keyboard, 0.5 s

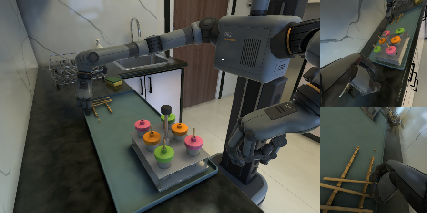R -346 413 749, -21 97 16, 17 20 -97, 0, tips 17 37 107, 24 52 108, 6 44 68, -13 40 60. L 181 270 276, 0 100 1, 99 0 -12, 30, tips 16 -23 124, 26 -70 124, 6 -70 124, -13 -40 66. Base. Camera 428, -1 48 88, 100 2 0

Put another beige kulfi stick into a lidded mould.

R> d57 r67 s43 k8 q2 j11 middle 0 0 -2 ring 0 1 0
